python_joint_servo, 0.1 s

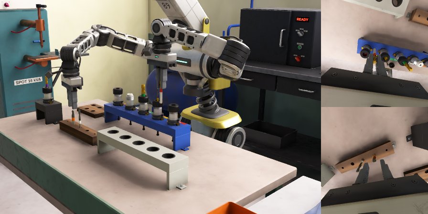R joints 112 30 -118 76 -67 80 -134, 533 -193 120, 0 0 -100, -13 -99 0, 33. L joints 112 43 -82 117 -65 103 -100, 339 144 235, 1 0 -100, 4 -100 0, 9. Torso joints 346. Base. Camera 1236 1234 561, -61 -74 -28, -77 63 0
right.servo_j([1.962, 0.526, -2.064, 1.325, -1.168, 1.391, -2.338])
right.gripper.move(0.033)
left.servo_j([1.963, 0.756, -1.426, 2.043, -1.129, 1.795, -1.740])
left.gripper.move(0.009)
torso.move(0.346)
base.move(0.000, 0.000, 0.000)

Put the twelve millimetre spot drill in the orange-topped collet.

right.servo_j([1.961, 0.524, -2.063, 1.321, -1.168, 1.392, -2.339])
left.servo_j([2.000, 0.855, -1.412, 2.134, -1.066, 1.815, -1.734])
left.gripper.move(0.000)
